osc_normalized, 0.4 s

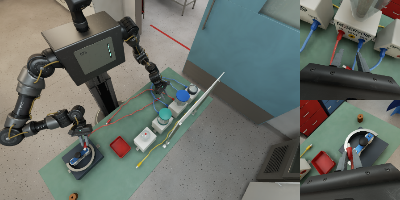R 392 -329 178, 56 -34 -76, -52 -85 -1, 16. L 415 346 88, 56 16 -81, 27 -96 0, 40. Base. Camera 767 -183 1077, -35 36 -87, 64 77 6

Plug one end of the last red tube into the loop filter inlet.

[-0.023, -0.571, 0.050, -0.011, -0.006, -0.210, 1.00, 0.000, 0.000, 0.000, 0.000, 0.000, 0.000, 0.27, 0.000, 0.000, 0.000]
